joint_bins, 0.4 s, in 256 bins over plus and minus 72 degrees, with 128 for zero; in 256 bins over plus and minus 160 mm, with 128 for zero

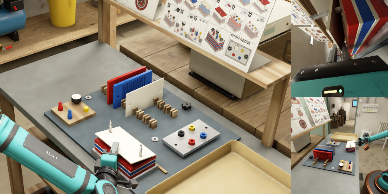R joints 51 -10 136 -88 -88 -37, 502 -188 101, 80 60 1, 0 1 -100, 16. Base. Camera -331 -1087 1146, 60 56 -56, 71 -71 5

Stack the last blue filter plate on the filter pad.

130 127 130 127 126 128 37 128 128 128
